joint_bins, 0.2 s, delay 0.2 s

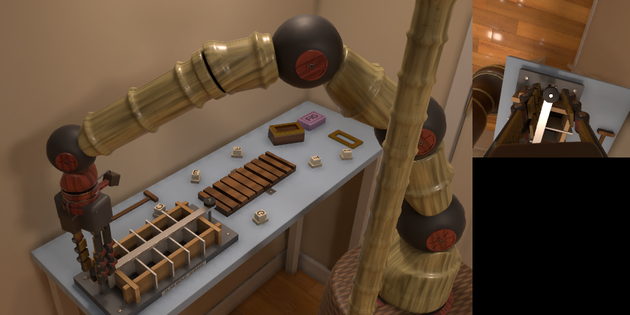R joints -66 22 23 76 0 60 -62, 293 600 103, 0 0 -100, 78 62 0, 37. Torso joints 138. Camera -440 662 834, 74 -37 -56, -44 -90 2

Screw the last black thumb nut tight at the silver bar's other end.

128 128 128 128 129 128 39 72 128
